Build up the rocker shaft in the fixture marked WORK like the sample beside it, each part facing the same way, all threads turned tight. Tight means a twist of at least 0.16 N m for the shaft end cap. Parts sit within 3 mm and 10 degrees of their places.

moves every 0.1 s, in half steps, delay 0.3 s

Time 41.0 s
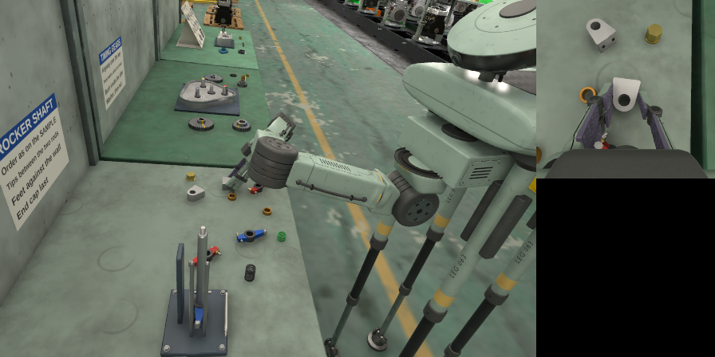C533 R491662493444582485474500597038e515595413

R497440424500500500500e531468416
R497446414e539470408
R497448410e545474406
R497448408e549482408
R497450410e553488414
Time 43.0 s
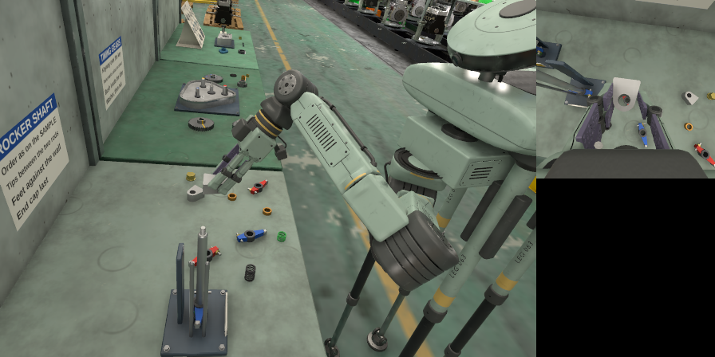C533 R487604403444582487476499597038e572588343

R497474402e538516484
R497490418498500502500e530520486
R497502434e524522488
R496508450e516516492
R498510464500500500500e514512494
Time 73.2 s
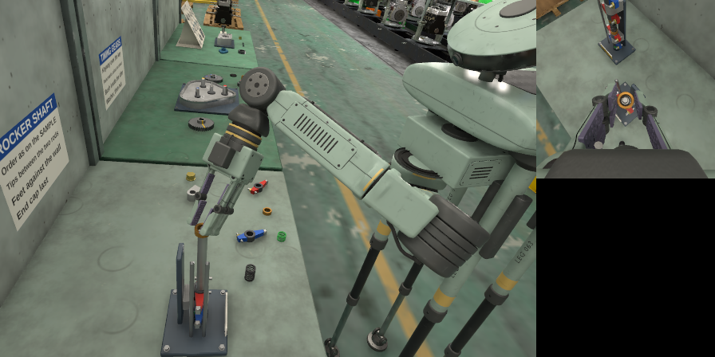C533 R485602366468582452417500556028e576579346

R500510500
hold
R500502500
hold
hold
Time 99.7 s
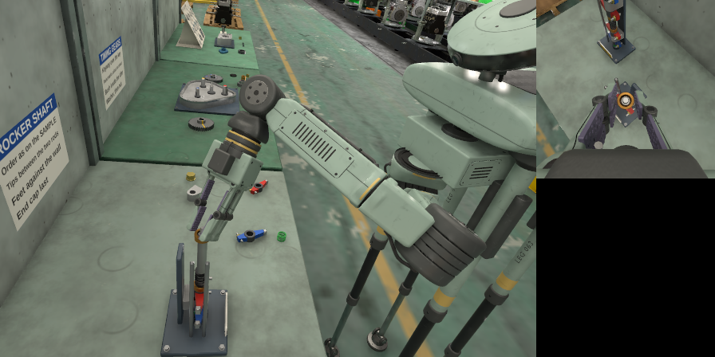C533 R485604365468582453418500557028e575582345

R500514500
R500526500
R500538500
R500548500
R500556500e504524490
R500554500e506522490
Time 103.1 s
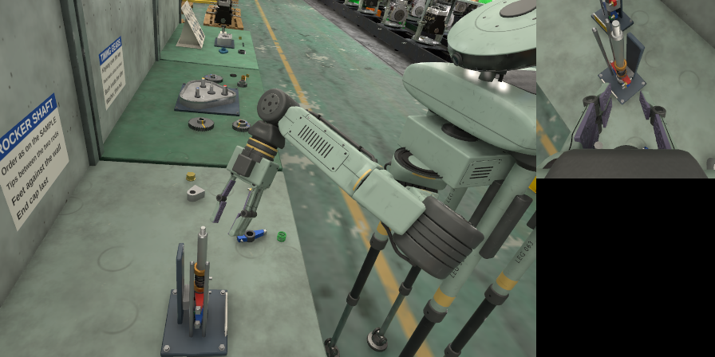C533 R496618390469585457418499557046e569580348

R515532600514500492500e440502535
R517532598514500490500e440504539
R517532600514500490500e440506543
R515530598514500492500e442508547
R515532600514500492500e442510549
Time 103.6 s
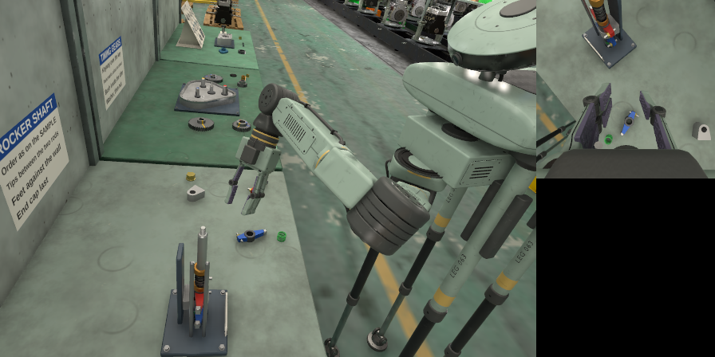C533 R501627418477592467417500556046e552579358

R515532600514500492500e442514553
R517532600514500490500e444514558
R517532600514500490500e447516560
R515530602514500492500e451516560
R515532600514500492500
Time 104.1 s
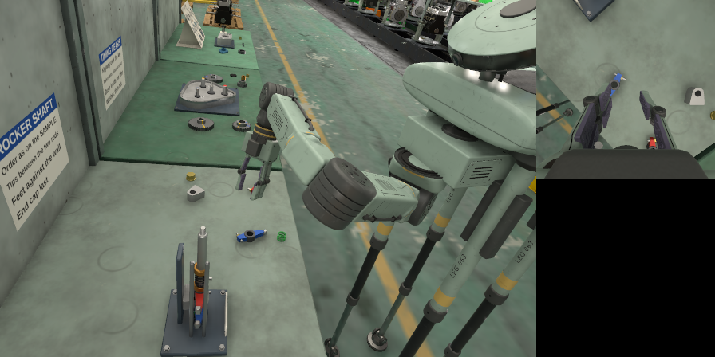C533 R505635445485596478417500555046e536582373

R517532600514498492500
R517534596514498492500
R515538594514500492500
R511538580512500494500
R509534560510500494500e482522538
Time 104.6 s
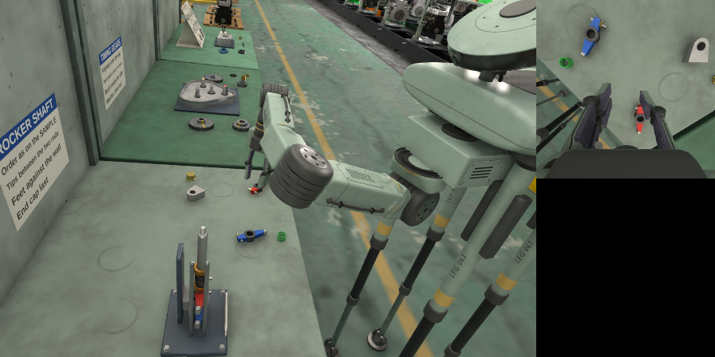C533 R510644473493599490416500554046e523588391

R508530542508500496500
R504522526506500498500
R502516516504500498500
R500510510
R500504504502500500500
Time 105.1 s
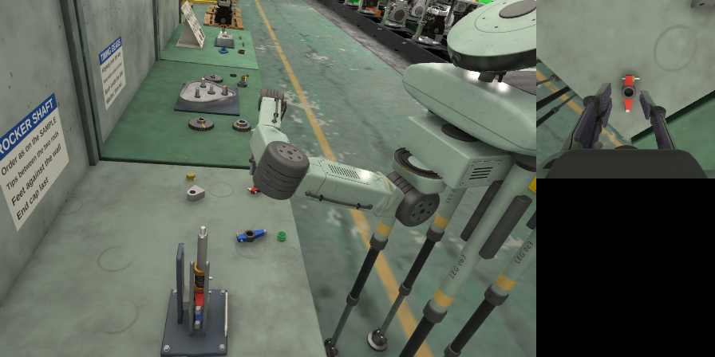C533 R513654490499600498416500554046e518594401

R500502502
hold
hold
hold
hold
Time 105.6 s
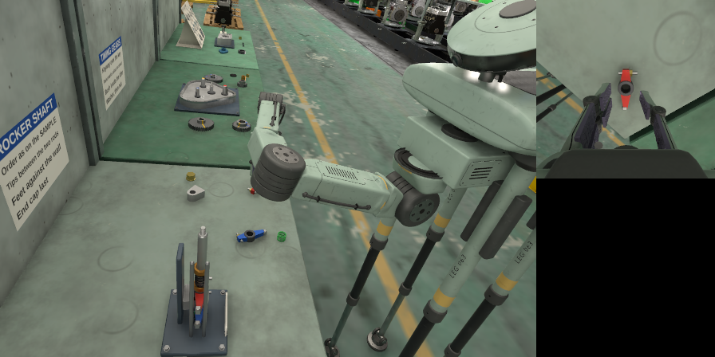C533 R513656492500600500416500554046e517595402

hold
R500508500
R500518500
R500528500
R500536500500502500500
R500534500
R500530500
R500520500
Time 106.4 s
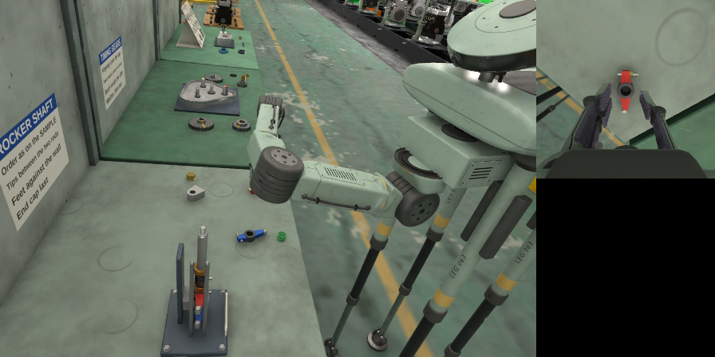C533 R513660492500600500416500554046e517598402

R500514500
R500508500e500498498
Re500496498
hold
hold
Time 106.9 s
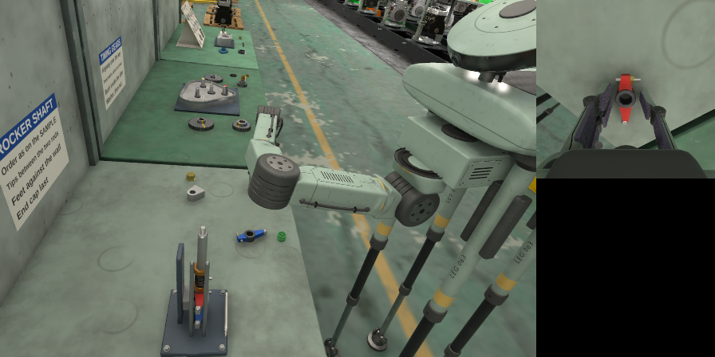C533 R513667492500600500416500555046e516601402

hold
R500500500500500500460
R500500500500500500460
R500500500500500500460
R500500500500500500460
R500500500500500500465
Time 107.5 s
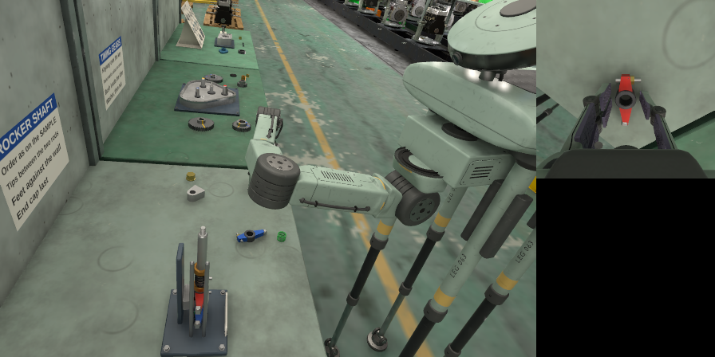C533 R513667492500600500416500555045e516601402

hold
hold
hold
hold
hold
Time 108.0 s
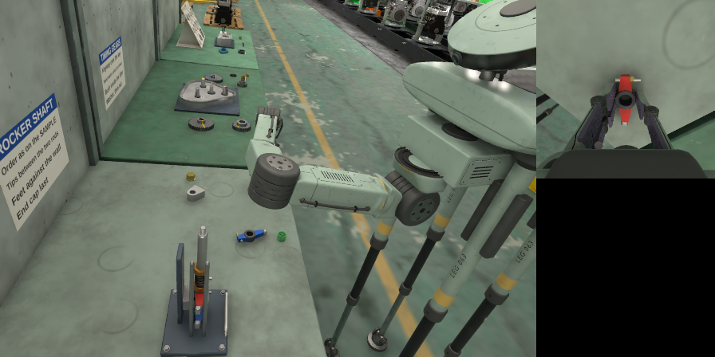C533 R513667492500600500416500555031e516601402

R500484498
R498466494500502500500
R496448482500510500500
R492436466500520500500e516472466
R487436442500534500500e524474446
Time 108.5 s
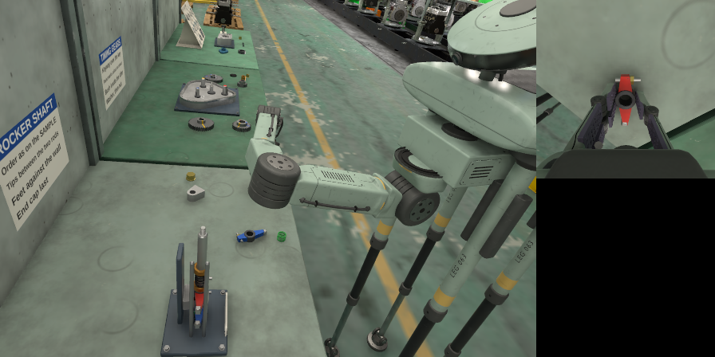C533 R513663492500600500417500555031e516599401

R483440422500546498500
R481446414500552498500
R481448410500554500500
R481450412498554500500
R481450410498554500500e545482436
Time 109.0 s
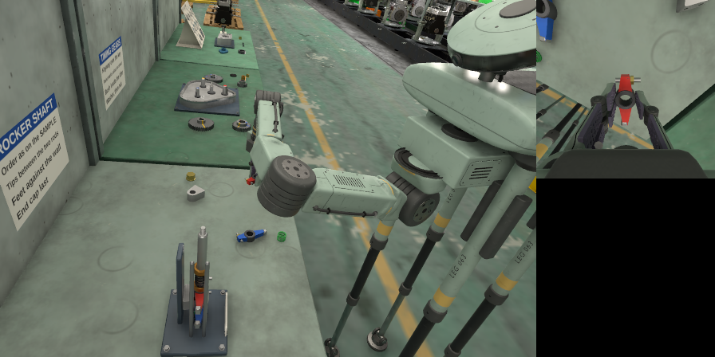C533 R509647475500600501441499581031e523595386

R481450410498552500500e553468438
R481448410498552500500e556464444
R479450412498554498500e554472448
R479450412500554498500e548484454
R481450412500552500500e550478460
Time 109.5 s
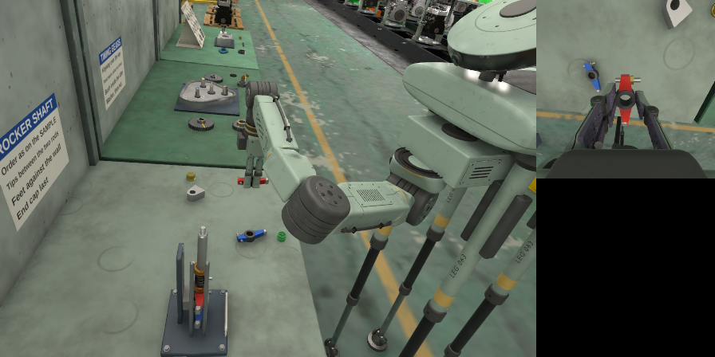C533 R504633450500600500488500599031e536591368

R481450410498554500500e550478464
R481450412498554500500e550472472
R481450412500554500500e544478476
R481448412500554500500e544476480
R481448410500554500500e534484484
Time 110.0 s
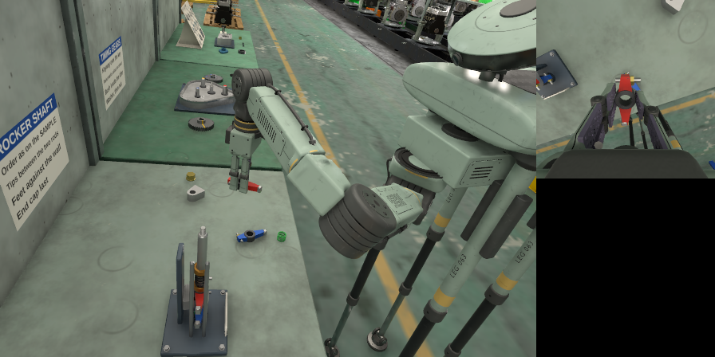C533 R498619425500600500538500592031e551585357

R481448410498554500500e532482488
R479450412498554502500e528478494
R479452410498554502500e520484496
R481454410498554500500e520478500
R479464408498554500500e516482500
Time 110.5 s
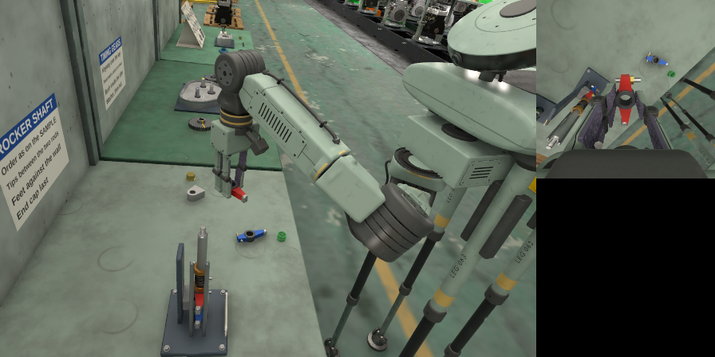C533 R493604400500600500579500562031e560580353

R479472406500554502500e512488500
R481492416500544500500e510494498
R485504432498530500500e506500498
R488508452498518502500e502506496
R490510466498508502500e500508496
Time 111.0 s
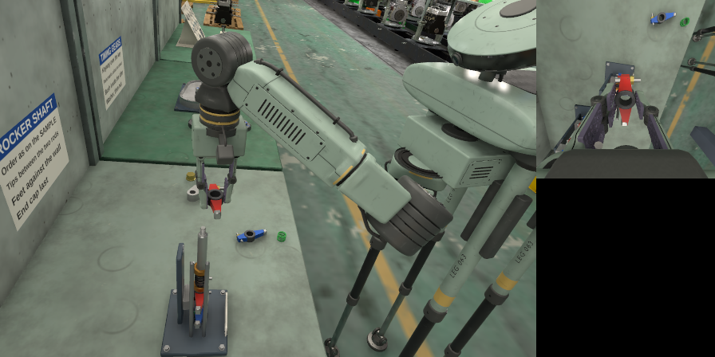C533 R487596375501600501598499518031e564576352

R494508480
R496506488
R498502494
hold
R500500500
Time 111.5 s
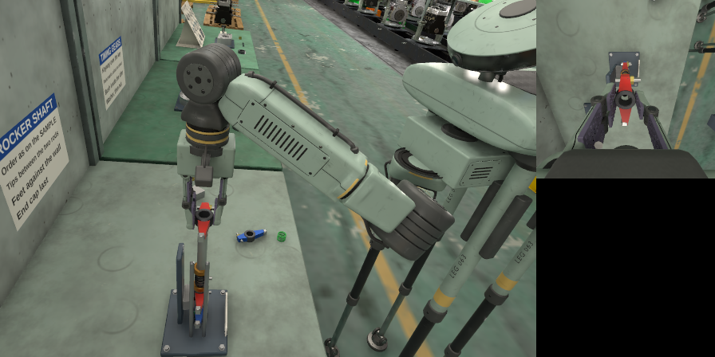C533 R485598366500600500600500509031e565578351

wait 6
R500502500
R500506500
R500508500
R500508500
R500508500500502500500
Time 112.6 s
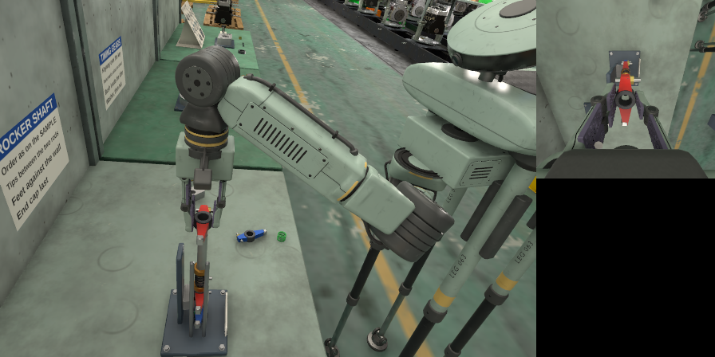C533 R485599365500600500600500509031e565578351

R500506500
R500506498
R500508498
R500508500
R500508500
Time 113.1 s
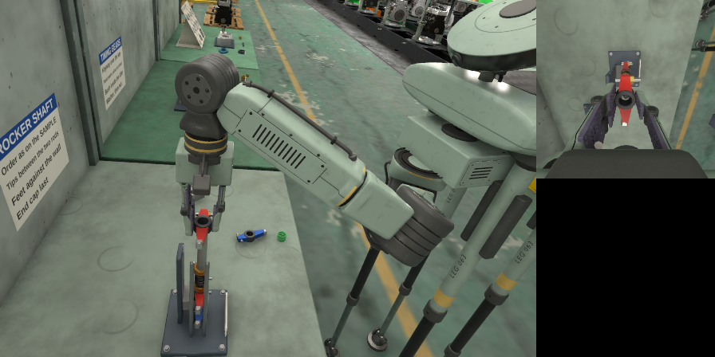C533 R485601365500600500600500508031e565580350

R502508500
R502508500
R500508500
R498508500
R500510500
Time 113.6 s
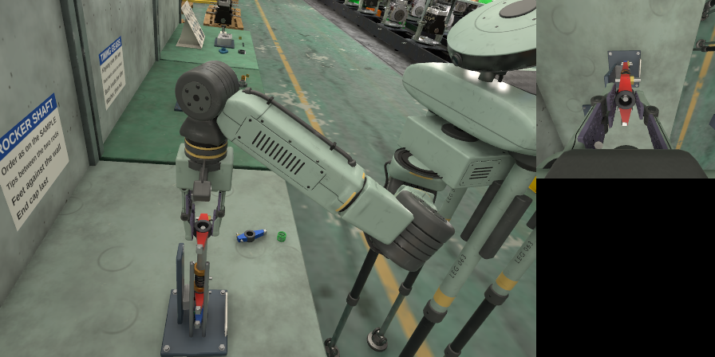C533 R485604365500600500600500509031e565581349

R500508500
R500504500
hold
hold
R500508500e502494500
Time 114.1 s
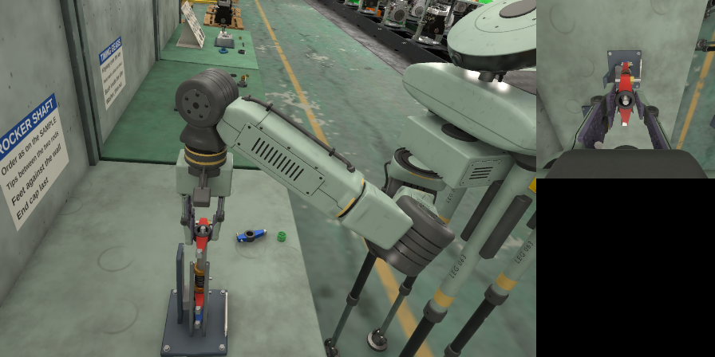C533 R485606365500600500600500509031e565583348

R500516502e504502496
R500526500e504512492
R500536500e506516490
R500544500e512508492
R500548500e514500494
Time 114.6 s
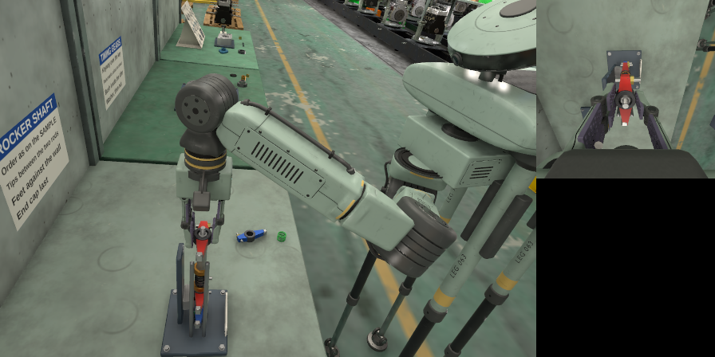C533 R485610365500600500600500509031e566584347

R500544500e510504494
R500534500e506512492
R500526500e502510494
R500516500
R500510500
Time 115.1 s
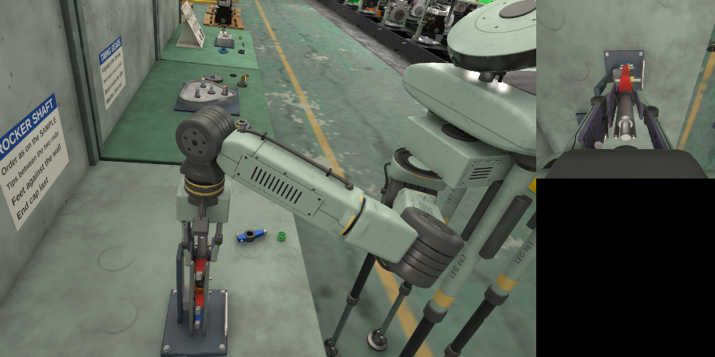C533 R485622365500600500600500509031e569586345

hold
hold
hold
R500500500
R500500500500500500510
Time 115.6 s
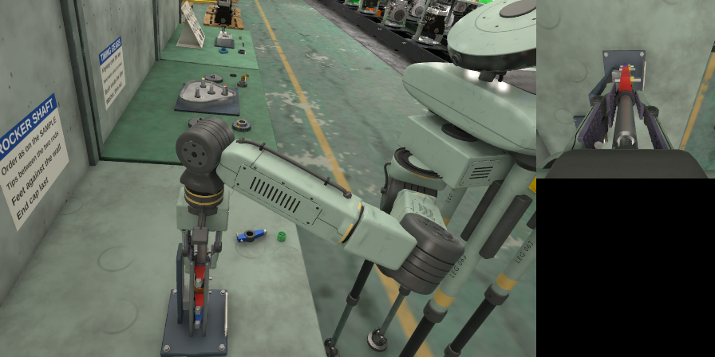C533 R485625365500600500600500509031e570587345

R500500500500500500505
hold
hold
R496500500
hold
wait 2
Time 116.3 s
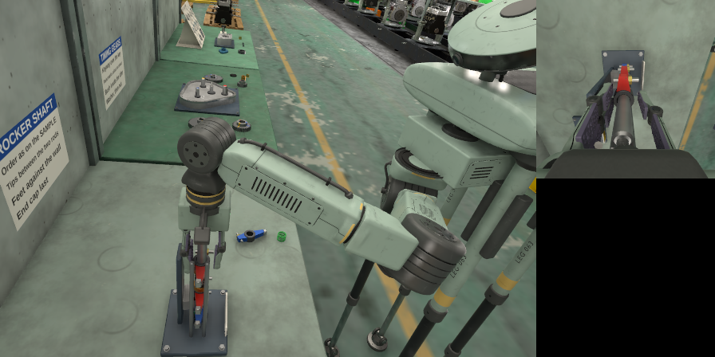C533 R486625365500600500600500509040e570588344

hold
R500484500
R500468504
R500458524
R496456546
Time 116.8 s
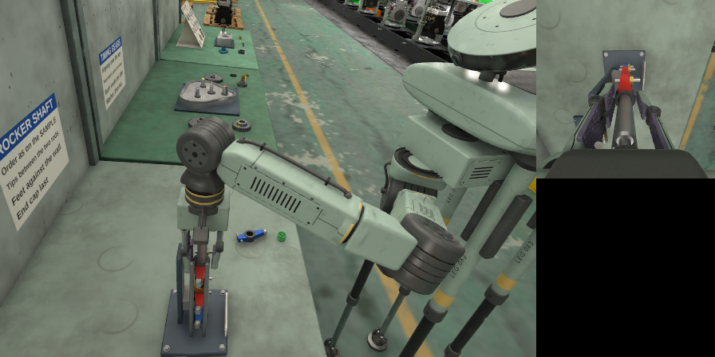C533 R485624365500600500600500509036e570587345

R491462572498502498500e474470526
R487472592500504500500e466470530
R483484600500508500500e458482532
R479494598500514500500e452490534
R475500600500518500500e448492538
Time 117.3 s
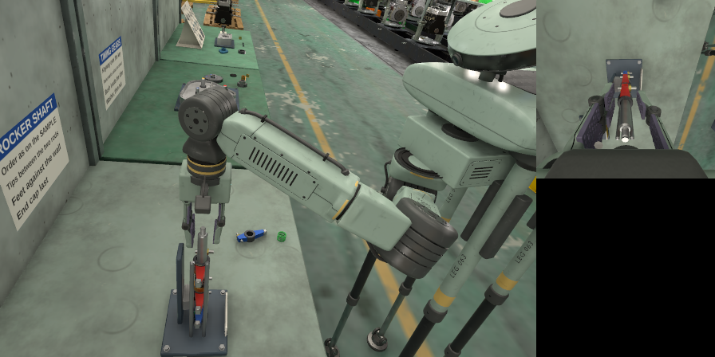C533 R484614378500600499600500507036e564580350

R475500602502518500500e446494542
R475500600502518500500e446496546
R473500600500518500500e444496552
R473500602500518500500e446496556
R475500602500518500500e445498560
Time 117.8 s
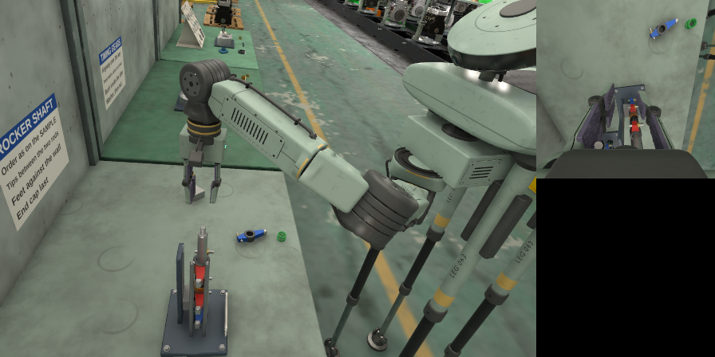C533 R478612405500600500600500493036e549578362

R475500598500516500500e449500562
R475500598502516502500e451500566
R473500602502518502500e453500572
R475500600500518500500e457502576
R475504600500518500500e459504582
